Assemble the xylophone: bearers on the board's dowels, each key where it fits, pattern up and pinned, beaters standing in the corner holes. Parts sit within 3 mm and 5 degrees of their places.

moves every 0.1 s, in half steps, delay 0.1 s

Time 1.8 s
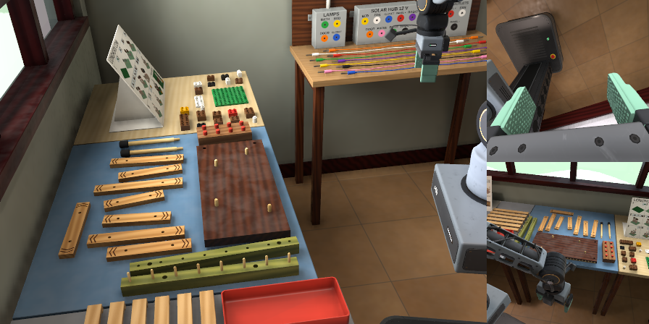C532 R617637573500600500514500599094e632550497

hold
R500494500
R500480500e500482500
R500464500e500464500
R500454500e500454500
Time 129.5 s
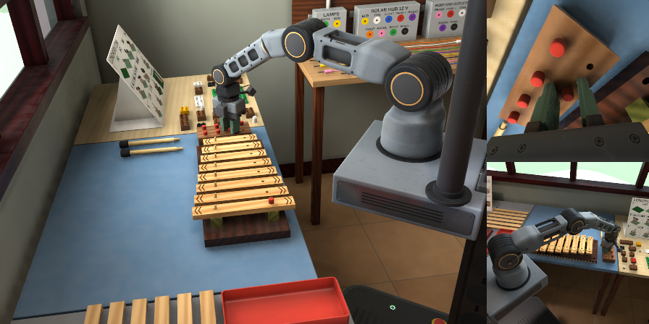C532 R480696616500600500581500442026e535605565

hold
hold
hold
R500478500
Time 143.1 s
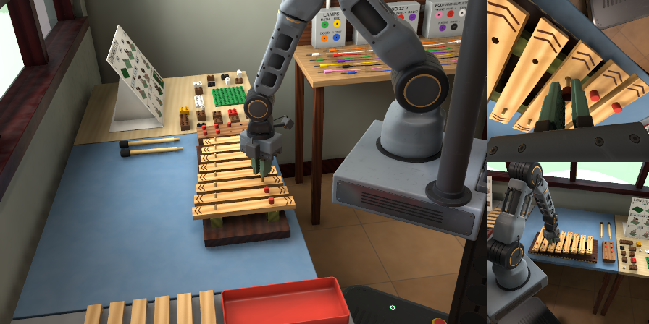C532 R504681526500600501581500442012e542555520

R500524500
R500530500
R500522500
hold
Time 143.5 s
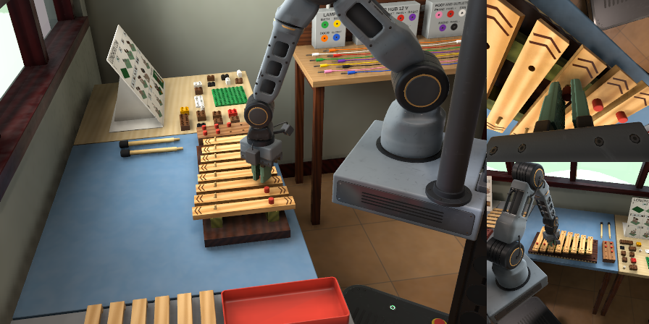C532 R504686526500600501581500442012e539558521

hold
R500502500500500500514
hold
hold
hold
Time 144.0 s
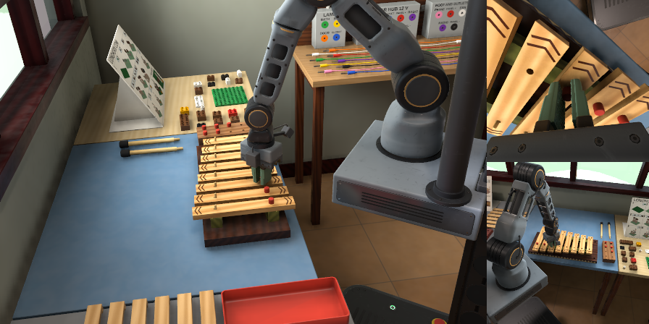C532 R504687526500600501581500442012e538559521

hold
hold
R500496500
R500478500
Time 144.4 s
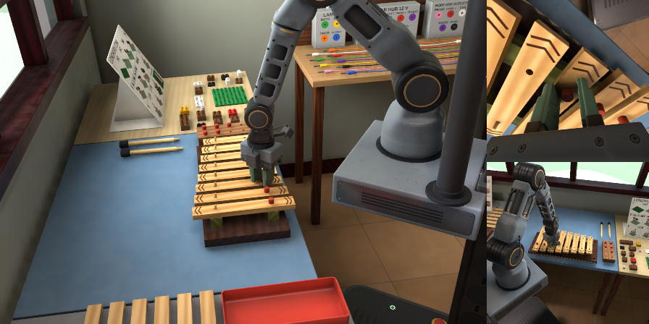C532 R504687526500600501581500442026e538559521

R498462506
R489460534
R478470567
R467482591
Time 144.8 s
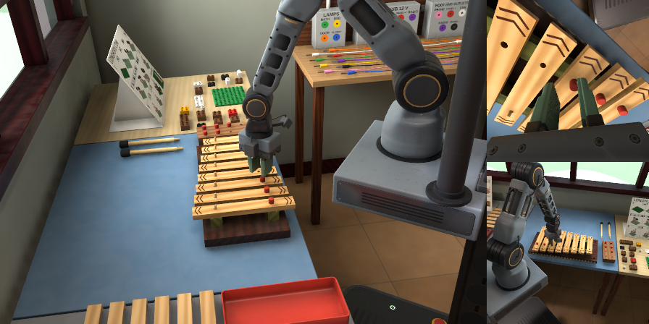C532 R503680530500600501581500442026e542555522

R465494598
R466502601
R466502601
R466502601
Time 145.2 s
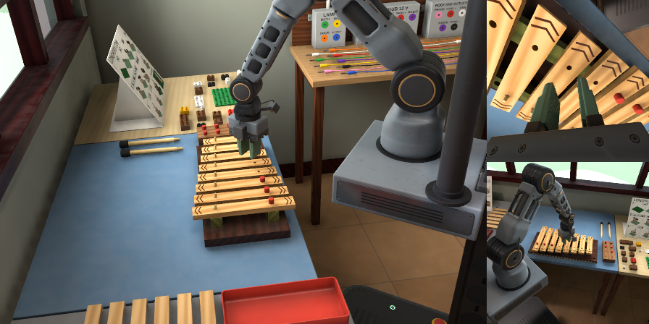C532 R495679551501600500581500442026e541558532

R467504599
R465506598
R465504598
R465506600
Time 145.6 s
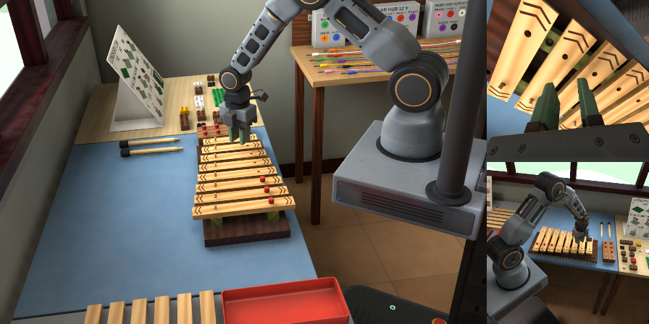C532 R488680571501600500581500442026e539566542

R466508601
R467510599
R467512599
R466518596
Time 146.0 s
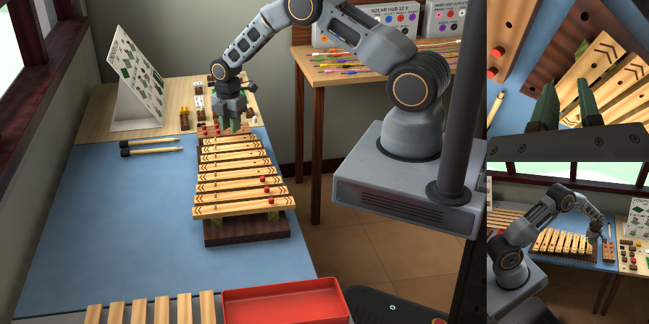C532 R481682592501600500581500442026e536577552

R467524591
R475530570
R484532545
R490522520
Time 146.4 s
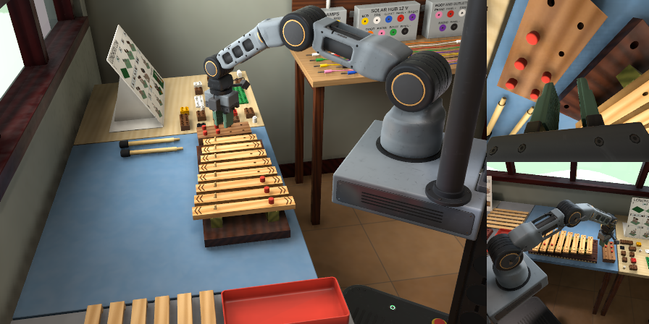C532 R475687609501600500581499442026e534596561

R496508507
hold
hold
hold
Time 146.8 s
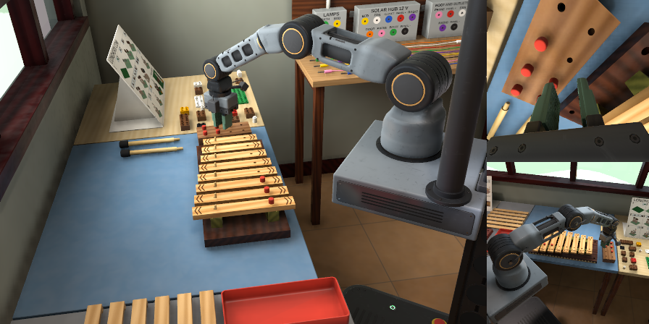C532 R475689611500600501581500442026e533602562

B507500500
B515500500
B518500500
B511500500
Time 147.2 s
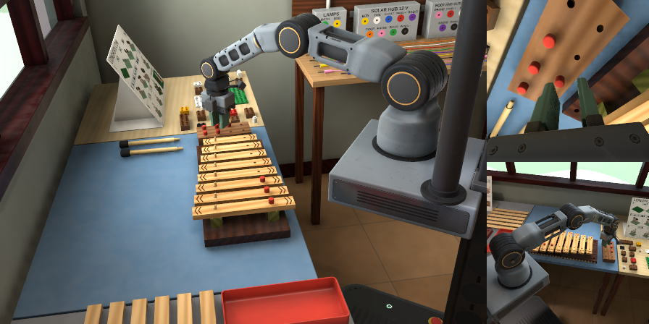C532 R472688612500600501581500442026e531601563

hold
hold
hold
hold
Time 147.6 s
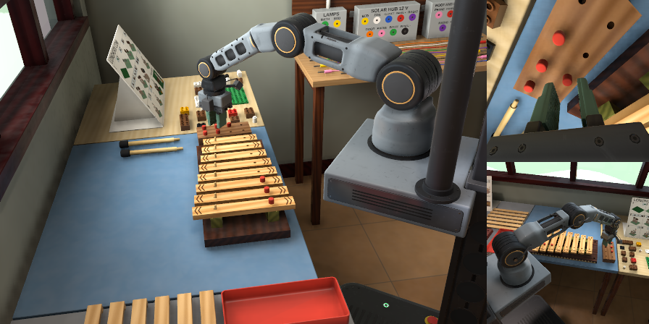C532 R470689613500600501581500442026e529601565

R500516500
R499532502498500499500
R499538502
R502530501
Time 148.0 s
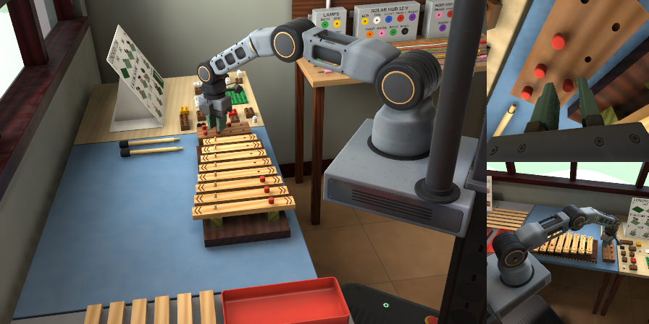C532 R470692614501600500581500442026e528604565

R502516499
R500506500
hold
hold
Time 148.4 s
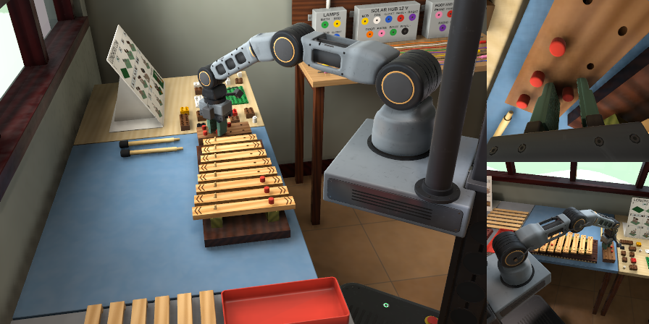C532 R470696614501600500581499442026e528608566

R500500500500502500474
hold
hold
hold
hold
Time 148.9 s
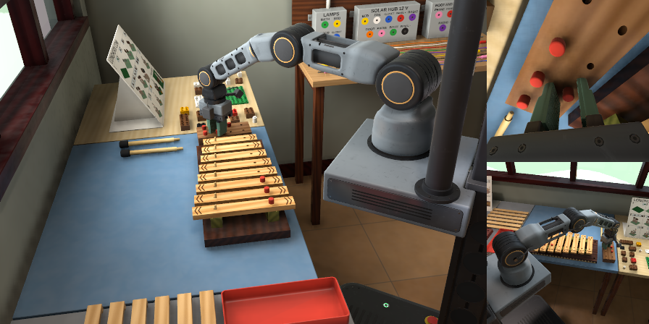C532 R470696614501600500581499441026e528608566

hold
R500494500
R500460500500498500500
R501424498
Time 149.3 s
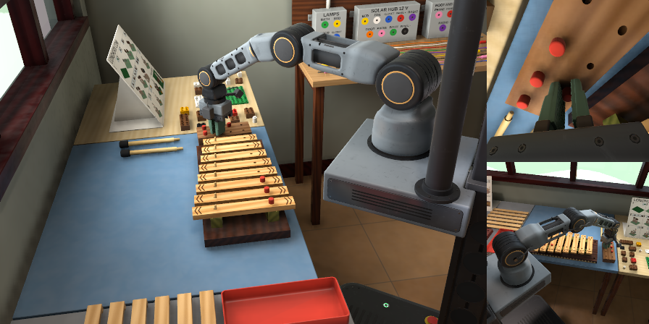C532 R470696614501600500581499441012e528608566

R507402481
R517410459
R529434431
R539466409
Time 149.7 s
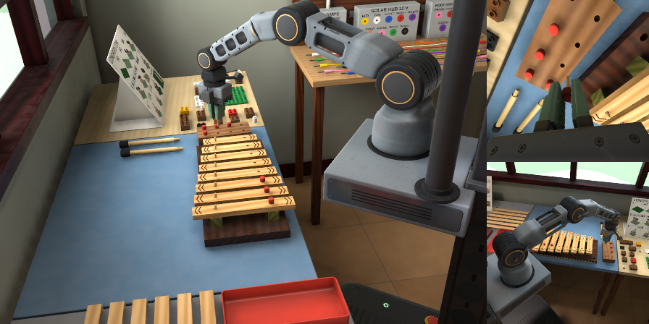C532 R471678610500600500581500442012e530590562

R542488398
R543498394
R545502396
R545502396
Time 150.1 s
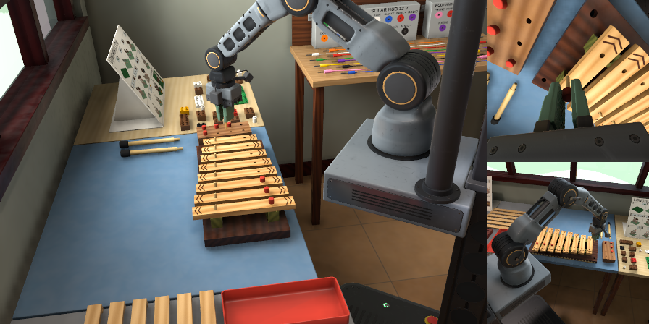C532 R478674593500600500581500442012e534571552

R545502396
R545502394
R545502394
R543502396
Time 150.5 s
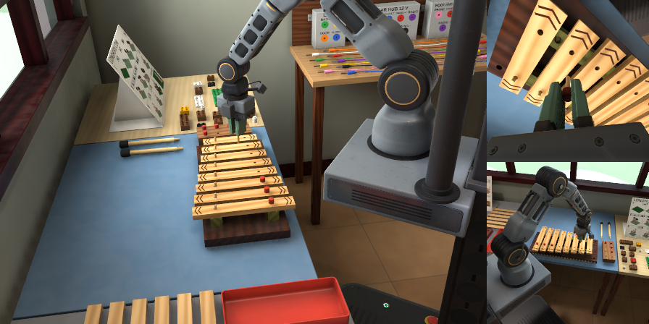C532 R489674568500600500581500442012e538560542

R542506398
R541508401
R535510416
R525512438
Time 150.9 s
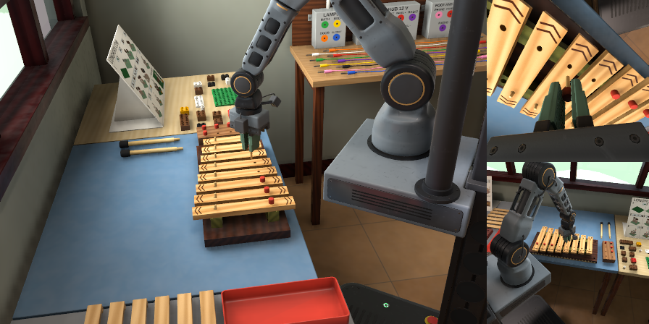C532 R497675549501600500581500442012e542553532

R513508468
hold
R500500500
hold
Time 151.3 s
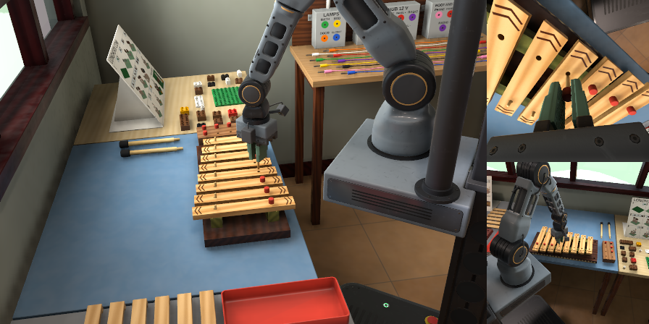C532 R502676538501600500581499442012e542552528

hold
R500504500502502501500
R500508500
R500512500
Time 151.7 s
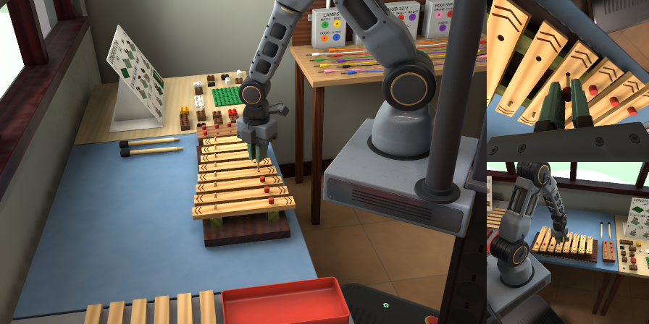C532 R502677538500600501581500441012e542552528

R500516500
R500518500499500502500
R499518502
R499516502
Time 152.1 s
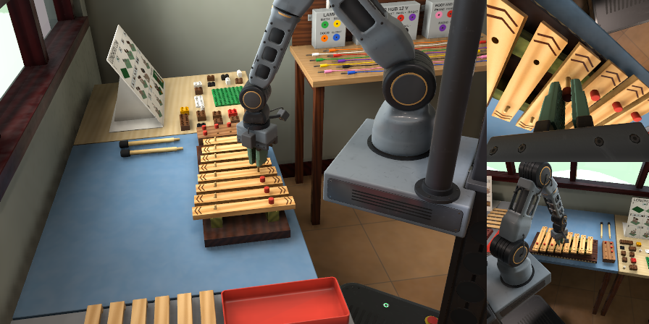C532 R502680538500600500581501441012e539554528

R500518500
R500524500
R500532500
R500522500
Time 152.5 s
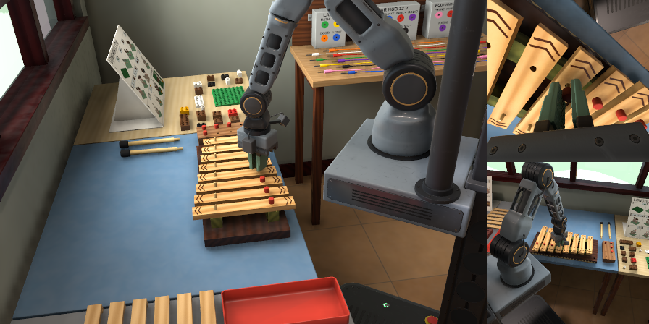C532 R502684538500600500581501441012e537557529

R500508500
hold
hold
R500502500500500500514
hold
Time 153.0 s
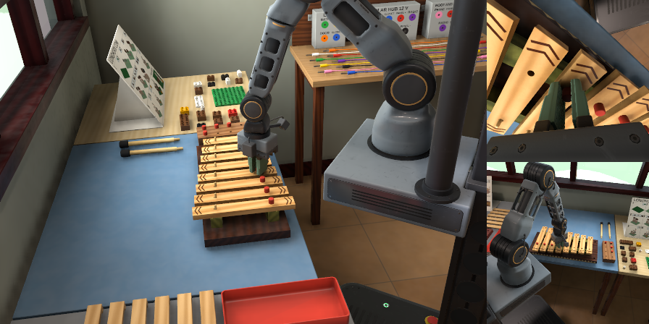C532 R502687538500600500581501441012e535559530

hold
hold
hold
hold
R500488500
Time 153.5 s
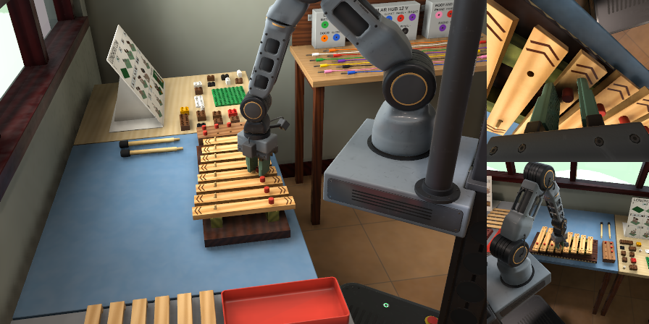C532 R502687538500600500581501441026e535559530

R500470500
R495460519
R485464554
R477476583
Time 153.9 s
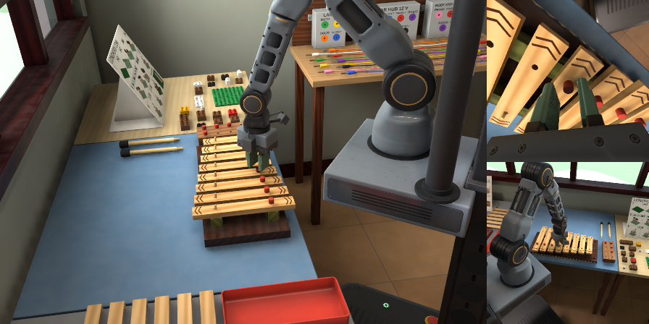C532 R502683539500600500581501441026e538556530

R474488597
R475498601
R474502603
R472504602
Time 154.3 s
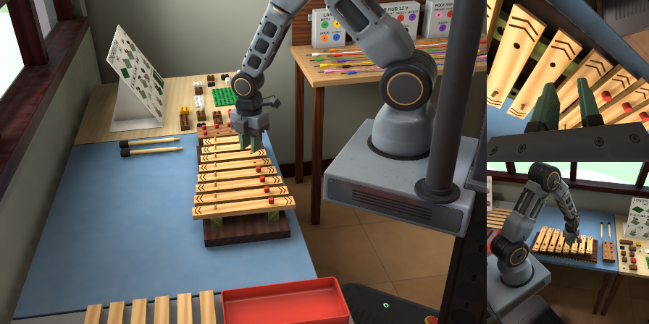C532 R496679558500600500581500441026e539558539

R473502600
R473504600
R472504602
R472506602
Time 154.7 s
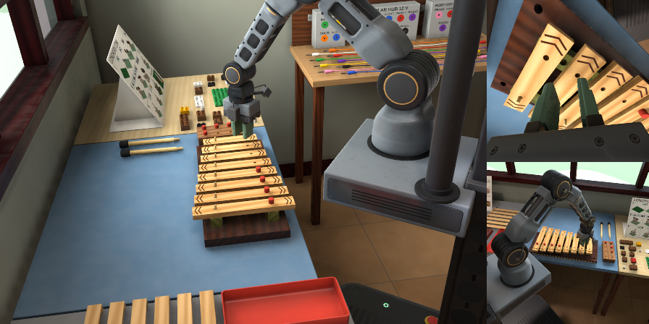C532 R491679577500600500581500441026e537565549

R475506601
R475508601
R473512600
R473516600
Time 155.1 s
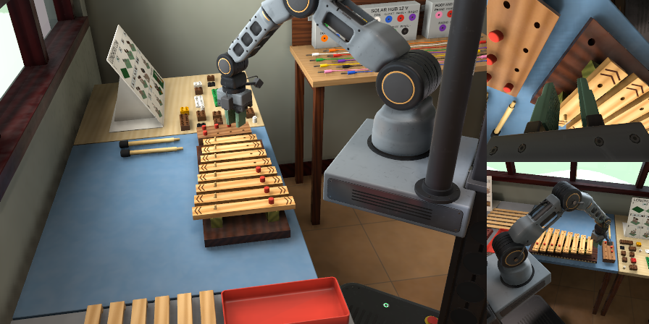C532 R485681601500600500581500441026e535576559

R473520598
R477526583
R484532560
R489526534
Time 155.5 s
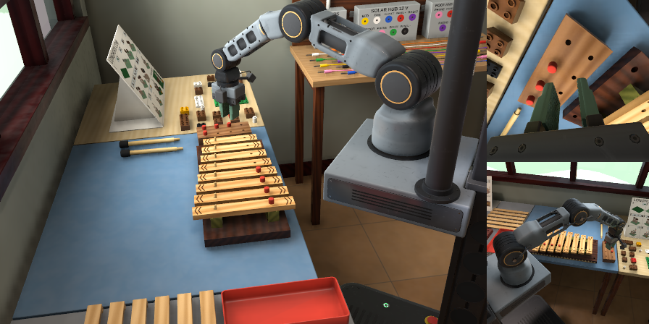C532 R480685621500600500581500441026e534595569

R494514513
hold
hold
hold
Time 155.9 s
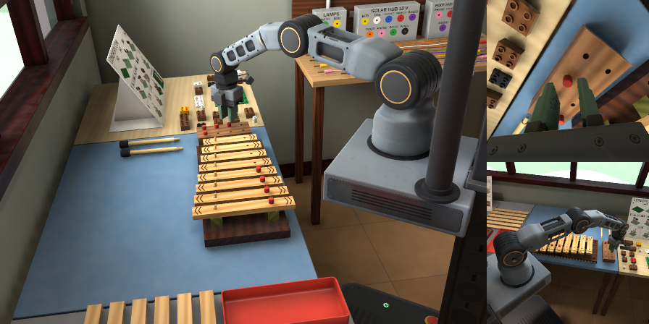C532 R479689625500600500581500441026e533604571

R500516500
R500530500
R500536500499500498500
R499526502
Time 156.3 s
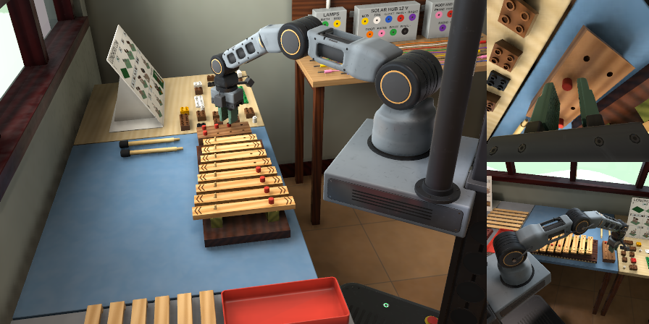C532 R479692625500600500581500441026e533606571

R500514500
R500504500
hold
hold
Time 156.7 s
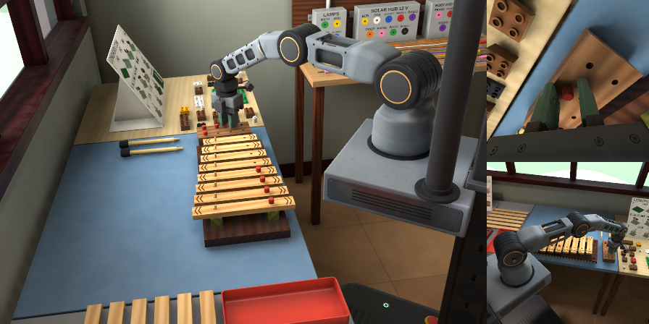C532 R479696625501600500581499441026e533610571

R500500500500500500474
hold
hold
hold
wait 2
